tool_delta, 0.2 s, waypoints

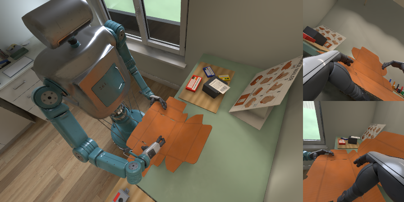R -111 773 215, -17 81 56, 92 -8 39, 96, tips 15 -12 123, 21 106 124, 4 106 125. L -88 871 481, -1 4 -100, -93 37 2, 96, tips 15 12 123, 21 -106 124, 4 -106 126. Base. Camera 1638, -12 84 53, 99 15 0

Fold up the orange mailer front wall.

R512518520510480476500t500500500i500500500m501501500 L500500500500500500500t500500500m500500500
